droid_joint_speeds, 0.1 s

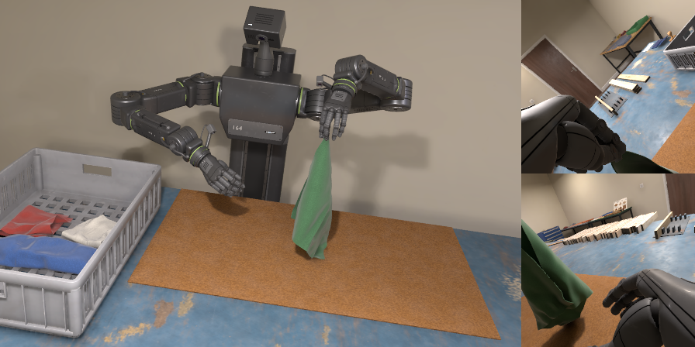R joints 84 43 -88 101 100 -23 55, 547 11 167, -23 83 -50, 97 26 0, 46, tips 13 10 105, 18 69 105, 3 69 105, -10 69 102, -23 71 92. L joints 124 52 -96 92 88 -64 30, 599 223 358, 25 -7 -97, -94 24 -26, 0, tips 13 -37 105, 21 -38 104, 6 -41 107, -11 -38 103, -24 -40 92. Torso joints 623. Base. Camera 1873 167 807, -91 -7 -41, -12 99 10

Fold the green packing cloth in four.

[0.10, -0.20, -0.12, -0.12, -0.25, 0.07, 0.30, 0.57, 0.000, 0.050, 0.000, 0.000, -0.051, 0.000, 0.000, -0.051, 0.000, 0.000, -0.051, 0.000, 0.000, -0.050, 0.000, 0.00, 0.00, 0.00, 0.00, 0.00, 0.00, -0.01, 1.00, 0.000, 0.000, 0.000, 0.000, 0.000, 0.000, 0.000, 0.000, 0.000, 0.000, 0.000, 0.000, 0.000, 0.000, 0.000, 0.000, 0.000, 0.000, 0.00]
